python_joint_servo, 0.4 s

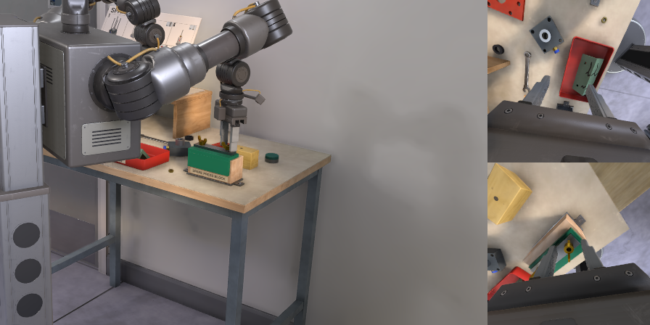R joints 112 1 -114 96 -65 19 12, 494 -21 112, 0 0 -100, -13 -99 0, 46. L joints 127 43 -116 135 -72 19 111, 398 283 175, 0 0 -100, -92 -39 0, 70. Torso joints 665. Base. Camera -547 -1455 649, 58 75 -32, 80 -59 7
right.servo_j([1.949, 0.013, -1.986, 1.680, -1.126, 0.337, 0.218])
right.gripper.move(0.046)
left.servo_j([2.218, 0.759, -2.032, 2.355, -1.252, 0.324, 1.944])
left.gripper.move(0.070)
torso.move(0.665)
base.move(0.000, 0.000, 0.000)

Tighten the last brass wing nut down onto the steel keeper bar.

right.servo_j([1.968, 0.056, -1.999, 1.666, -1.133, 0.361, 0.159])
